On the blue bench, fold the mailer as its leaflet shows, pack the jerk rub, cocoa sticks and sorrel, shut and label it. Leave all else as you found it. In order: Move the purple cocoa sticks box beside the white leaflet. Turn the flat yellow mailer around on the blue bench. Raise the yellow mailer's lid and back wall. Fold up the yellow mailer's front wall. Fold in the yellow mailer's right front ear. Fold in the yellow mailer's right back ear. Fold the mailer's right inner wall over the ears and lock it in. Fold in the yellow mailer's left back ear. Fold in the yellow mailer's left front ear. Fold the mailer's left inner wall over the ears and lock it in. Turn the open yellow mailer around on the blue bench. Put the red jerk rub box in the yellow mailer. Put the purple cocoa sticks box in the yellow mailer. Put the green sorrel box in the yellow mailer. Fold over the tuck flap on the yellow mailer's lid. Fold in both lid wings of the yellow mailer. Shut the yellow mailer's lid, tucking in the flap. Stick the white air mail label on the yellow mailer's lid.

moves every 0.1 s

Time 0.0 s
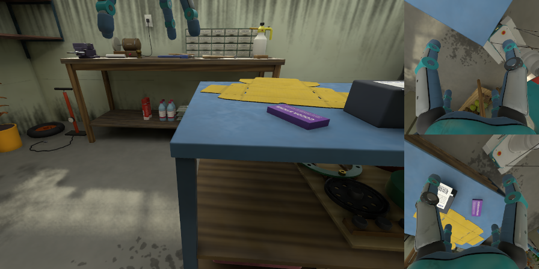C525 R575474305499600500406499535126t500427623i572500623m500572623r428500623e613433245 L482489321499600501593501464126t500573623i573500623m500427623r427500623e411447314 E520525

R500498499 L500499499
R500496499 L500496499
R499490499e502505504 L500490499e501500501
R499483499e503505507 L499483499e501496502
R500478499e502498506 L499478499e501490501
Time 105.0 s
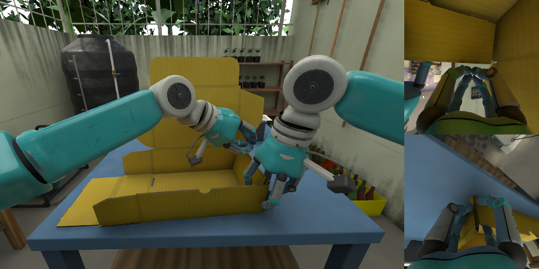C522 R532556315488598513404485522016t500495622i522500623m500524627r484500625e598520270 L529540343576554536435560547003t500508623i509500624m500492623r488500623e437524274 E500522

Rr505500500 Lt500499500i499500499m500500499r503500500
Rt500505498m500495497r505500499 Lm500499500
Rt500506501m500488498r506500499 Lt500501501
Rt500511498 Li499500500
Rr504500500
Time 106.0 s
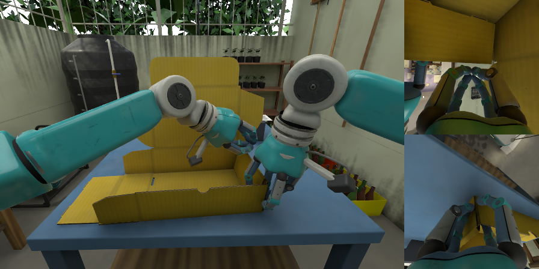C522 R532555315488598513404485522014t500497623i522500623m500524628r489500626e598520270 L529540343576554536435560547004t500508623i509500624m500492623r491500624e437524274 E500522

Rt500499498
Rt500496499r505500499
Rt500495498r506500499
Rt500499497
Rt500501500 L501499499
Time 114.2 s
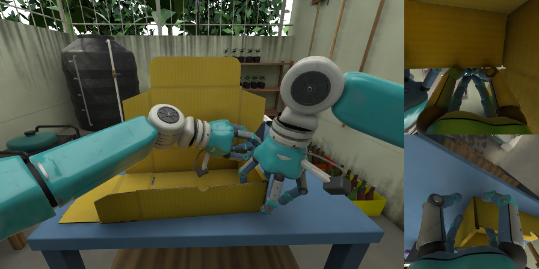C522 R532556316489598514406485531051t500468623i532500624m500533624r467500623e597521270 L533542343592530525461568563005t500509623i507500623m500491623r491500624e441527270 E500522

R496500502500520500500 L501502499
R496500503501520500500 L502498499i510500503
R496500502501520500500 L503494499
R498499501500516500500 L502493499
L501494499i503500501
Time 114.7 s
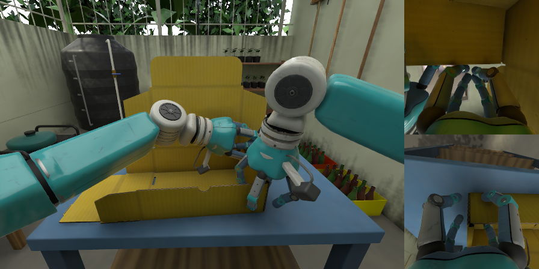C522 R530556317495598517423485562051t500468623i532500624m500533624r467500623e591524270 L533540343592531525460567563005t500509623i515500625m500491623r491500624e441526271 E500522

Li495500499
R499499499 Li493500498
hold
R499493499t500493501i506500500m500506500r494500500 L490493498499500502500t500508500i505500498m500492500r491500500
R500483499500501500500 L472483497497501507500t500516500i515500499m500483500r483500500
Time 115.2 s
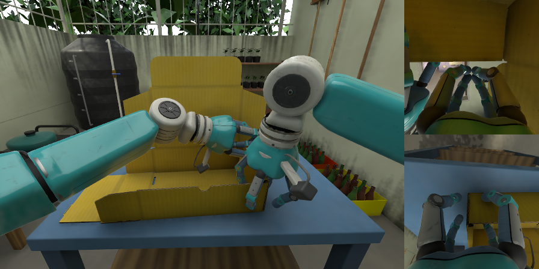C522 R530556317495598517423486562053t500467623i533500624m500533624r466500623e591523270 L532539342591532525460567562007t500511623i511500624m500490623r490500623e439526271 E500522

R500475499t500494500e505485510 L458481494493500508500t500523500i523500500m500476500r475500500
R500473499501501500500e508479514 L453486491488496504500t500523500i524500500m500476500r476500500
R500474499e508477514 L452493489484493500500m500483500
R500474498e507477513 L450496488483492498500
R499475505498501500500e504473516 L450497488483491497500
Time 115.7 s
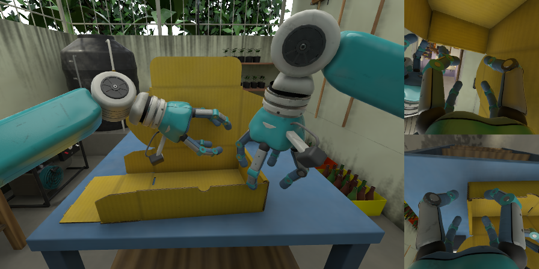C522 R530543317495598518424485563064t500461623i538500624m500538624r461500623e594513277 L507533338588542523452577542062t500538623i537500623m500463623r463500623e419528268 E500522

R500480516495501499500e498466520 L451498487483491497500
R500485529491500498500e492459522 L452497488483491497500
R501489541488500497500e481454524 L452496489484491497500
R501492538489500497500e478461519 L452497489483491497500
R501495520e486480510 L453497489483491497500
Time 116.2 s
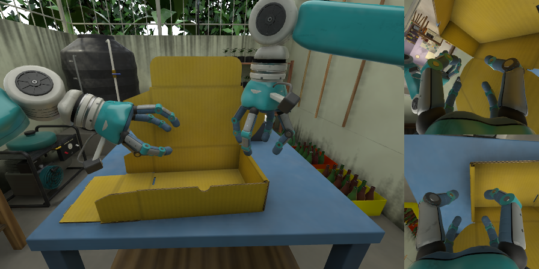C522 R530536331499600503424497565064t500461623i538500624m500538624r461500623e588492288 L483533333586545525452587511064t500539623i539500623m500462623r462500623e401531258 E500522

L456499490482490496500
L462503494481489494500
L467507500479487492500
L473511505478484490500
L478513508477483490500
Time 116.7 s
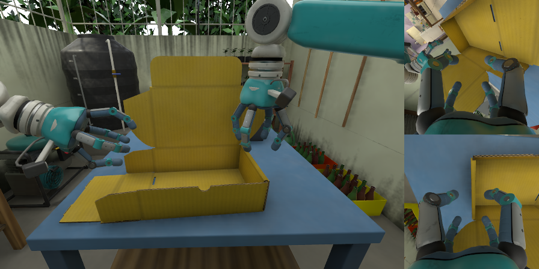C522 R530535334500600501424499565064t500461623i538500624m500538624r461500623e587491288 L461536331586544528467587464064t500539623i539500623m500462623r462500623e392531249 E500522

R500498499 L480514509476482489500
L480514509476482489500
L480515509476482489500
L484511507481486491500
L492505503491493495500
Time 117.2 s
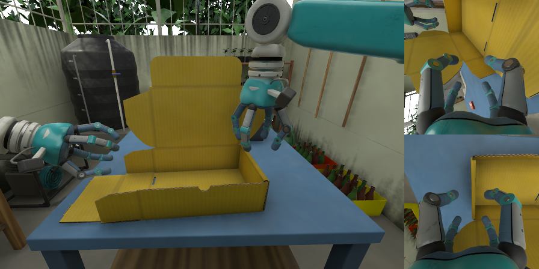C522 R530535334500600501424499565064t500461623i538500624m500538624r461500623e587491289 L450543337584540536501566425064t500539623i539500623m500462623r462500623e392533246 E500522

L498501500498498499500
hold
hold
R480504499
R460511498500499500500
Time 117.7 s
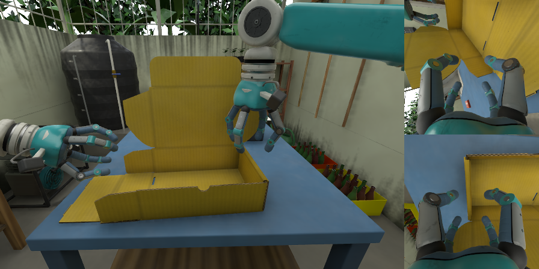C522 R524537334499600501424499565064t500461623i538500624m500538624r461500623e584491289 L449544337584540537503565424064t500539623i539500623m500462623r462500623e392533246 E500522

R456517498 L500499499500500500500
R465523499500499500500 L500498499
R481533499500499500500
R493542499 L501500502
R499540499 L504508518500499500500
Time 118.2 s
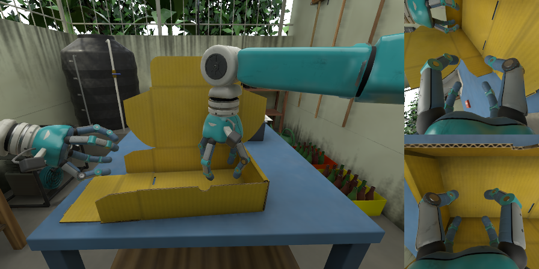C522 R512554333500600500423500564064t500461623i538500624m500538624r461500623e569497288 L450545338584540537503565424064t500539623i539500623m500462623r462500623e392533246 E500522

R501532499 L508514532500498500500
R500524500 L515512527
R500518500 L520506513
R500510498i501500500 L523501502
R501510498m500501500 L522499499
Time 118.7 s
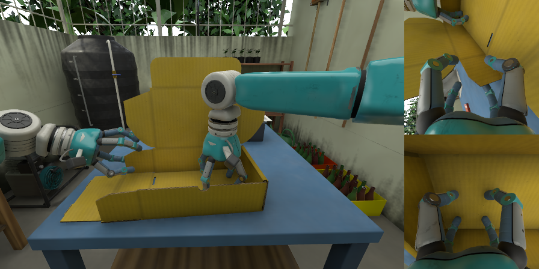C522 R512562334499600501423499564064t500461623i538500622m500538623r461500623e567502287 L459549348583540539504565424064t500539623i539500623m500462623r462500623e401533256 E500522

L514499500
L505500500
Rt500500501
Ri502500502
Rm500502501
hold
Rr501500501 L499499501
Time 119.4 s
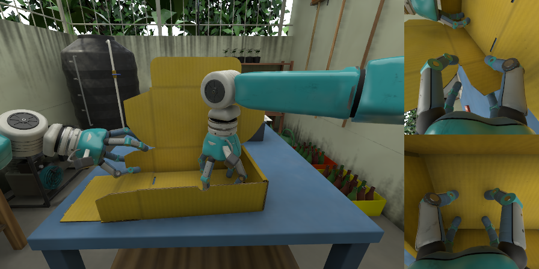C522 R512562334499600500423499564064t500461623i538500622m500538623r461500623e567502287 L462549347583540539504565424064t500539623i539500623m500462623r462500623e402533256 E500522

Ri503500502 L499500502
hold
hold
hold
Ri504500502m500503501 L500499489
L501498477
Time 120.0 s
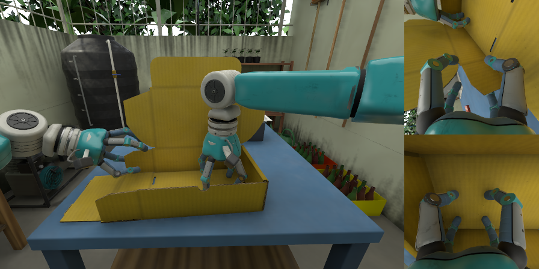C522 R512562334499600500423499564064t500461623i538500623m500538623r461500623e567502287 L462549346583540539504565424064t500539623i539500623m500462623r462500623e401534254 E500522

L504498472
Rr501500500 L510498474
Ri505500502 L516498477
L520498481
L524498486
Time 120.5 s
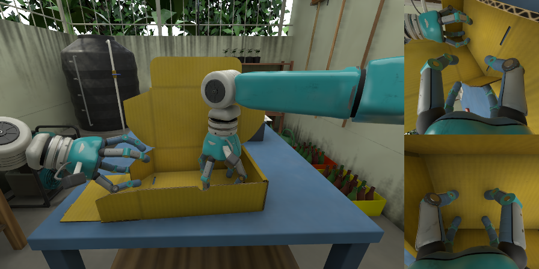C522 R512562334499600500423499564064t500461623i538500623m500538623r461500623e567502287 L467549333583540539504565424064t500539623i539500623m500462623r460500624e399539244 E500522

Rm500504500 L527499492r502500499
L529499499
Ri506500503m500504501 L528499505r502500499
L526500511r503500500
L524500516
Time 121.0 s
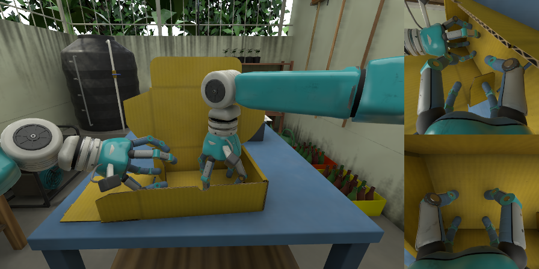C522 R512562334499600500423499564065t500461623i538500623m500540623r461500623e567502287 L482549332583540538504565424064t500539623i539500623m500462623r461500623e407540247 E500522

Ri507500502 L519500521
L514501523
Rm500502500 L508500515
L503500506r499500500
Ri508500502 L500499501500499500500
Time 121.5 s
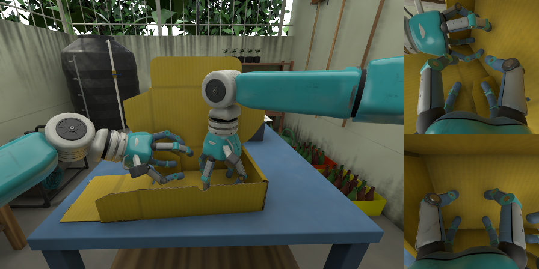C522 R512562334499600500423499564065t500461623i538500623m500540623r461500623e567502287 L489549340583540538504565424064t500539623i539500623m500462623r463500623e413538255 E500522

Rt500500499r502500500 L500499501
Rm500501500 Lr498500501
L498500499
Ri508500502 L490499487
Ri508500502 L480498475r498500500
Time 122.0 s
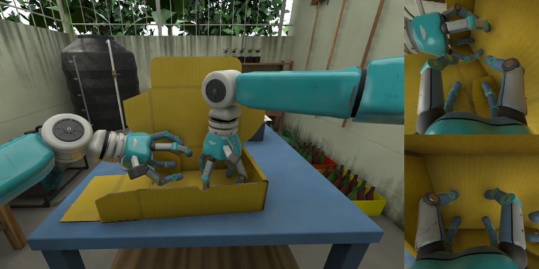C522 R512562334498600500423499564066t500461622i538500623m500540623r462500623e567502287 L487549338583540539504565424064t500539623i539500623m500462623r462500624e411539253 E500522

Rt500500501i508500502 L470499476
L465498483501501500500
Rm500499500 L465494489504504503500r500500499
Ri509500502r501500501 L467489490509507505500r501500500
L471482487515512509500
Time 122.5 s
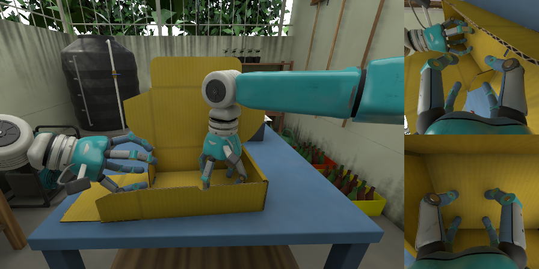C522 R512562334499600500423499564066t500461623i538500623m500540623r462500623e567502287 L470546328583541538498570428064t500539623i539500623m500462623r461500623e397539243 E500522

L476476483519516512500
L480474480521518513500
L484477476522517512500
Rm500498500 L496485469521517511500
L510493464518516510500
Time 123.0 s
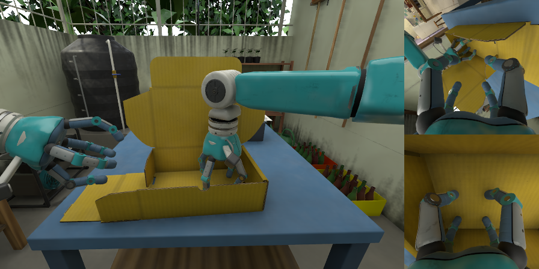C522 R512562334499600500423499564065t500461623i538500623m500540623r462500623e567502287 L461535316583547530463586466064t500539623i539500623m500462623r461500623e384532239 E500522

L514503468514513507500
Rr500500501 L511511477510509505500
L505520489
Ri510500502 L502523498
L500516502500500500500
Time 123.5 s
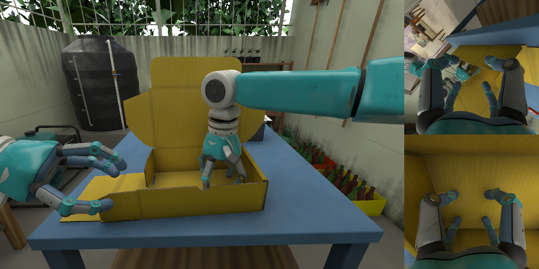C522 R512562334499600500423499564064t500461623i538500623m500539623r462500623e567502287 L465542305583550526452587485064t500539623i539500623m500462623r461500623e383534232 E500522

hold
Rm500501500r499500500
hold
Rt500500499 L499499503
L497499513
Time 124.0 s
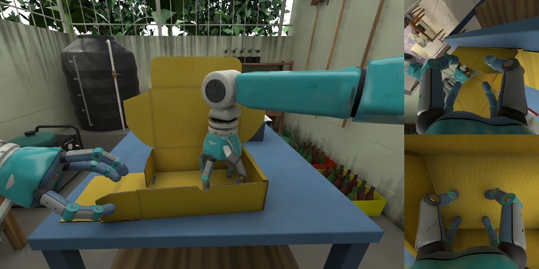C522 R512562334499600500423499564064t500461623i538500623m500539623r462500623e567502287 L465544306583550526452587485064t500539623i539500623m500462623r461500623e384534232 E500522

L496499523
L499499529
Rt500500501i511500502 L504499529
L510499527500500500500
L516499524
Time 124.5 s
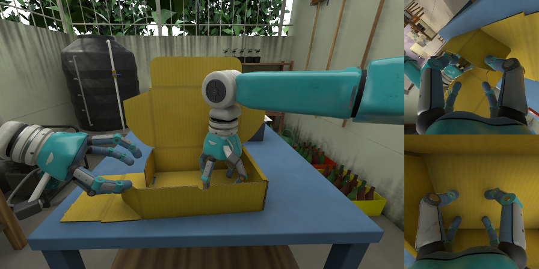C522 R512562334499600500423499564064t500461623i538500623m500539623r462500623e567502287 L467544320583550525452587485065t500539623i539500623m500462623r461500623e388533243 E500522

L522499520t500499500
L525499515500501500500
Rr499500501 L527499508500504500500
L528499502500506500500
L528499494500507500500
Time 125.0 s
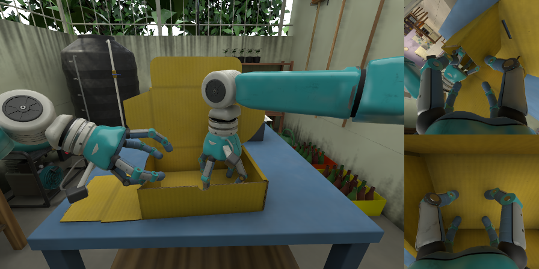C522 R512562334499600500423499564064t500461623i538500623m500539623r462500623e567502287 L481543325584550520451587488064t500539623i539500623m500462623r461500623e398532254 E500522

L526500489500508500500
L523500484500508500500
Ri512500503 L519500481500507499500
Rr498500501 L511499487
L503500495500501500500
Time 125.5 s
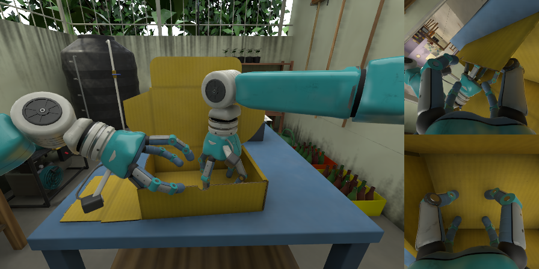C522 R512562334499600500423499564064t500461623i538500623m500539623r462500623e567502287 L491544317586550511451587494064t500539623i539500623m500462623r461500623e402534255 E500522

Lt500499499
Ri512500502
L498499503
L488498513500496500500
L476498522500492500500
Rt500499500 L466499519499490500500t500501501
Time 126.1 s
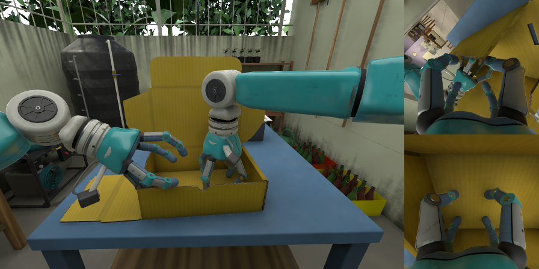C522 R512562334499600500423499564065t500461623i538500623m500539623r462500623e567502287 L486543322585550516451587491063t500538622i539500623m500462623r461500623e400533255 E500522

L461500511499490501500
Ri513500502 L458501505499492504500
L455503502498494507500
Rr497500501 L453504503496495510500
L451505504495494513500
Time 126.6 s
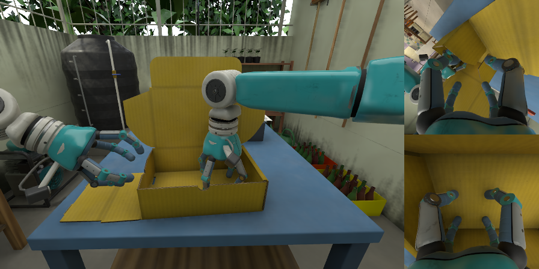C522 R512562334499600500423499564065t500461623i539500623m500539623r462500623e567502287 L462545326577558525445581481064t500539623i539500623m500462623r461500623e387529249 E500522

L451505505495494514500
Rt500500499 L452506505494495514500
Rr497500500 L457507505495496513500
L465509505496496511500
Rt500500501 L480513503497497507500
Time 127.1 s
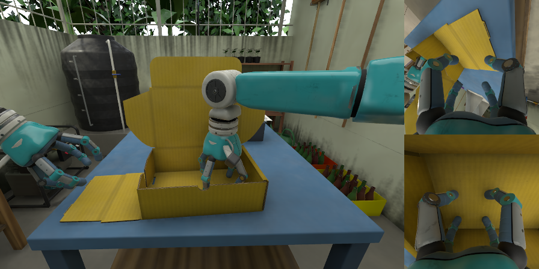C522 R512562334498600500423499564065t500461622i538500623m500539623r461500623e567502287 L438549328558577526430564469064t500539623i539500623m500462623r461500623e378519249 E500522

Rt500500501r497500501 L494516501
L503518500
Ri514500501m500499500 L504517501
L502510501
hold
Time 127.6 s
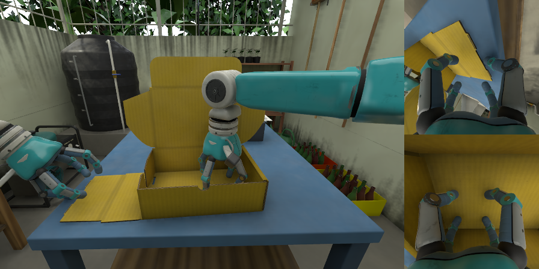C522 R512562334499600500423499564065t500461623i538500623m500539623r461500623e567502287 L437557329556579526429562467062t500537623i539500623m500462623r461500623e379521248 E500522

Rt500501500r496500501 L501502500
Lt500504501
Ri514500502 L502502500
L505502500t500505501
L509502501
L512502501t500506501
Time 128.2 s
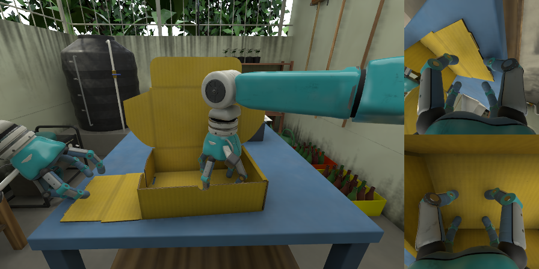C522 R512562334499600500423499564065t500461623i539500623m500539623r461500623e567502287 L439557329556579526428561467062t500536623i539500623m500462623r461500623e380522249 E500522

L512502501
L512502501t500506501
Ri515500502 L513503500t500505501
L512504500
L510505499
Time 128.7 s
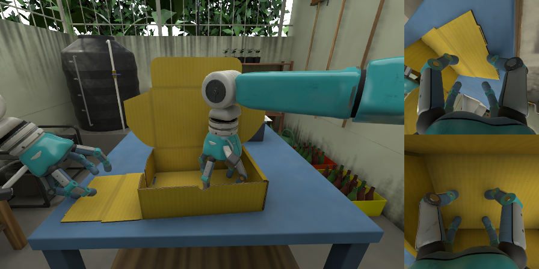C522 R512562334499600500423499564065t500461623i539500623m500539623r461500623e567502287 L442556330554580526427560467069t500543623i539500623m500462623r461500623e381522251 E500522

L509504499t500499501
L508501498t500497501
L508500498t500496501
Rt500502500 L507498499t500494501
L507496499t500492501
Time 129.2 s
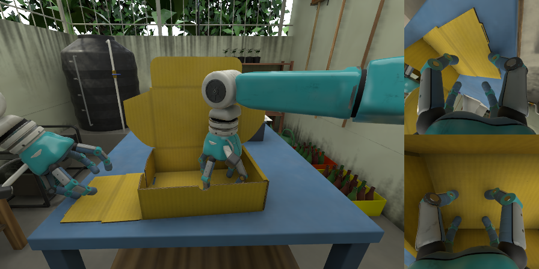C522 R512562334499600500423499564065t500461623i539500623m500539623r461500623e567502287 L443555329554580526427560467072t500547624i539500623m500462623r461500623e381521251 E500522

L507494499t500490500
L507491500t500487499
Ri516500502 L507489500t500485499
Rr497500501 L510486501t500484498
Rt500499500i511500502 L513484501t500484498
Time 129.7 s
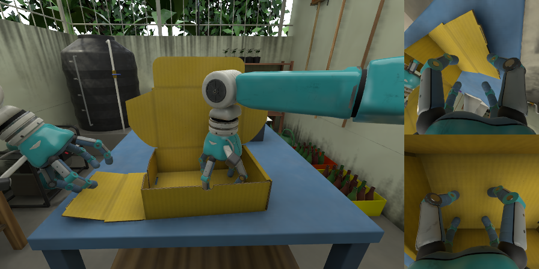C522 R512562334499600500423499564063t500463623i545500623m500538623r457500623e567502287 L444550329555580525427560467069t500543624i539500623m500462623r461500623e381520252 E500522

Ri508500502r500500501 L517483502t500485497
Ri505500502m500501500r502500500 L521484502t500486497
Ri502500502r504500500 L526485503e513503511
Ri500500502r505500500 L526489502
Ri498500502r505500500 L510495501
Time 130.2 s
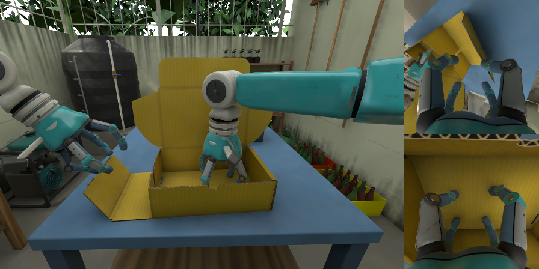C522 R512562334498600500423499564064t500462623i548500624m500539623r457500623e567502287 L453542330555579525428561467054t500529620i539500623m500462623r461500623e385519258 E500522

Ri496500502r506500500 L488501499t500500501
Ri494500501r506500500 L474505498t500506502
Ri492500501r507500500 L470507498t500509502
Ri491500501 L470509498t500508502
Ri489500501r508500500 L472509499t500505501
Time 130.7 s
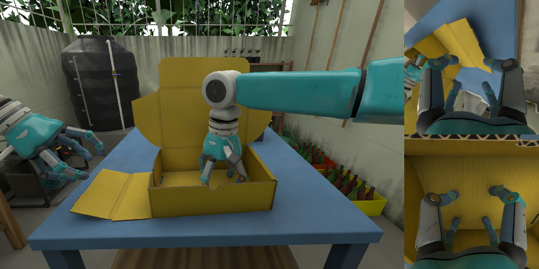C522 R512562334498600500423499564064t500462623i547500624m500539623r458500623e567502287 L439546328556579526429562467062t500537623i539500623m500462623r461500623e379519251 E500522

Ri488500501r509500500 L483506499
Ri486500500r509500500
Ri485500500r509500500 L500500501t500501500
Ri484500500r509500500
Ri483500499r510500499
Ri482500499
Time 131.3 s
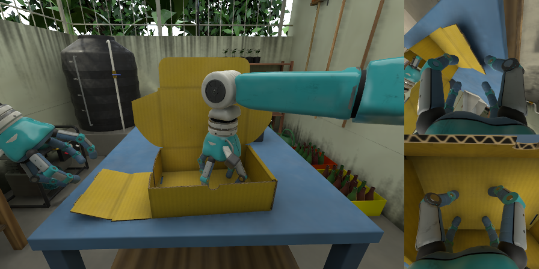C522 R512562334498600500423499563064t500462623i546500624m500539623r461500623e567502287 L437547328556579526429562467064t500539623i539500623m500462623r461500623e377519249 E500522

Ri481500498
Ri481500498r506500500 L501500502
Ri480500498
Ri485500498r502500500
Rm500500501r500500501
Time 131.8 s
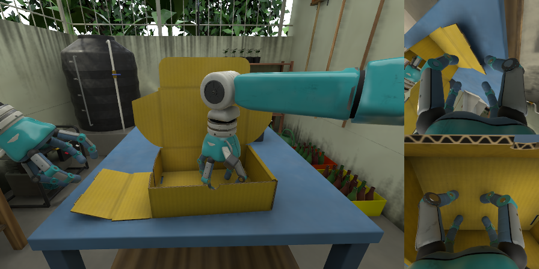C522 R511562334499600500423499564064t500461623i529500622m500539622r467500622e567502287 L437547329556579526429562467064t500539623i539500623m500462623r461500623e378519250 E500522

Ri508500501r499500501
Ri512500502r498500501 L498501496498498502500t500508500i508500500m500492500r492500500
Rt500500501i513500502r497500501 L494502488493494506500t500517500i516500500m500483500r483500500
Ri510500501r495500501 L491503483490491508500t500523500i524500500m500476500r476500500
Ri510500501m500501501 L490503482489490509500t500520500i523500500m500477500r477500500
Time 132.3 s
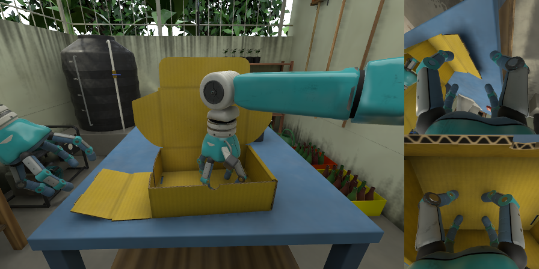C522 R511562334499600501423499564064t500461623i533500622m500538623r466500623e567502287 L434548324549584523428554457093t500554624i552500624m500448624r447500624e376517248 E500522

Ri510500501r494500501 L491503481488491509500t500513499r485500499
Ri510500502r493500501 L491502482489491508500t500507499
Rm500501502r493500501 L491503482489490508500
Ri509500502m500502502r492500501 L491504482489490509500
L491503483489491509500
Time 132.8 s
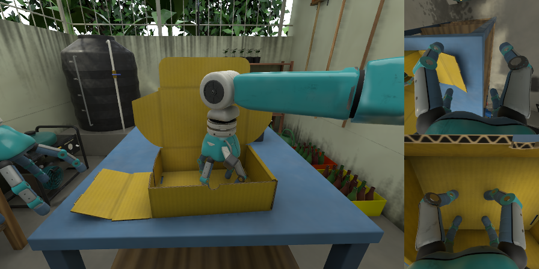C522 R511562334499600501423499564064t500461623i537500623m500538623r462500623e567502287 L429551313531594512431531435122t500567623i568500623m500433624r433500623e373514248 E500522

L492504484489492509500
Ri509500501r495500500 L494508487491493510500
Rm500503501 L497513492494495510500
Rt500501501 L501517496496498511500
Rr498500501 L502520499498499512500
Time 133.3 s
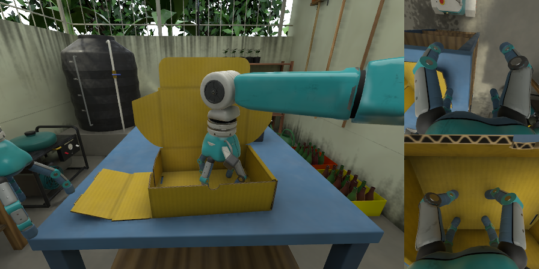C522 R511562334499600501423499564064t500461623i539500623m500538623r458500623e567502287 L426557307513599501435509424122t500568623i568500623m500432624r433500623e374513250 E500522

Rr500500501 L503516501499500510500
Rt500501500i507500501r503500500 L501507501
Rm500504501r504500500 L500501501
Ri505500502 L500500501
Rr504500500
